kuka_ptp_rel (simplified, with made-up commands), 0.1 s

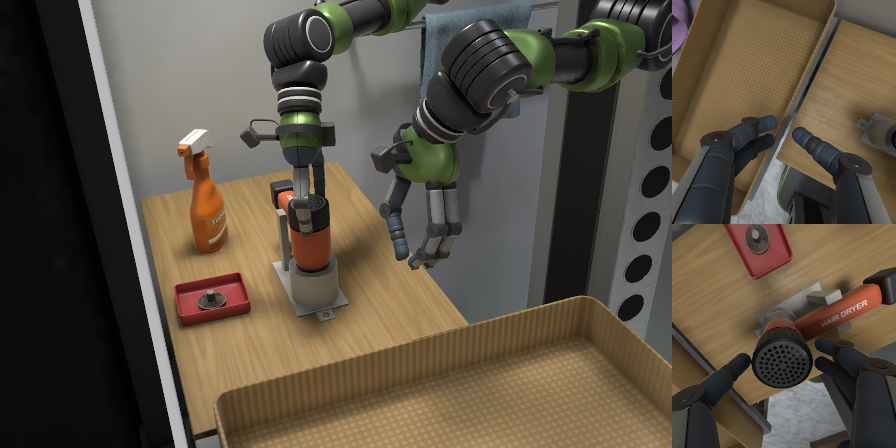R joints -33 17 75 22 -61 144, 518 106 158, -3 -2 -100, -44 -90 4, 70, tips 0 -45 145, 12 41 146, -12 41 146. L joints 22 -8 111 33 -90 81, 465 328 197, 25 23 -94, 29 -95 -15, 17, tips 0 18 145, 12 -16 147, -12 -17 147. Torso joints 765. Base. Camera 805 982 677, -30 -81 -51, -93 38 -5

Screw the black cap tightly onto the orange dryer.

R: PTP_REL {A1 0.48, A2 1.97, A3 -2.89, A4 3.05, A5 -5.84, A6 -11.06}
R: GRIP(70.5)
L: GRIP(16.8)
